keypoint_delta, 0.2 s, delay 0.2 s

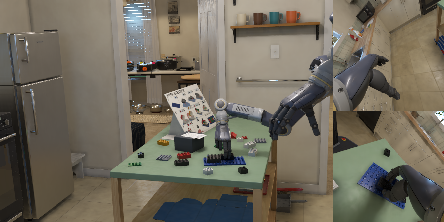R 256 596 1792, -1 100 0, -6 0 -100, 25, tips 15 27 124, 24 67 125, 7 67 125, -10 43 56, -22 42 51. L 330 290 1029, 0 100 0, 100 0 3, 96, tips 15 12 123, 21 -106 124, 4 -106 125, -13 -107 122, -28 -104 102. Base. Camera 1426, -1 20 98, 100 5 0

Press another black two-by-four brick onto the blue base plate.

R499514500500499484502499513t505538483i497480493m499480491r500499500l501500500 L500500500 B500500500
